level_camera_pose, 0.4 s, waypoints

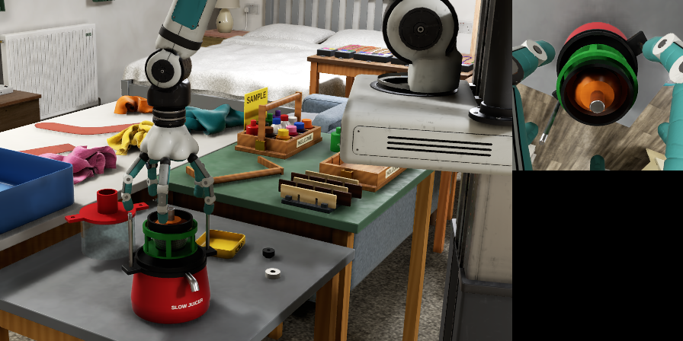R -148 491 1333, 0 100 0, 54 0 -84, 135, tips 0 -73 146, 72 -24 146, 45 62 147, -45 61 147, -72 -24 146. Base. Camera 712, 1 31 95, 100 -3 0
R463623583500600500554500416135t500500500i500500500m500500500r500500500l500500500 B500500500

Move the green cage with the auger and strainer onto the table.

R463634583500600500554500416121t500502500i491503500m494492500r506492500l509503500
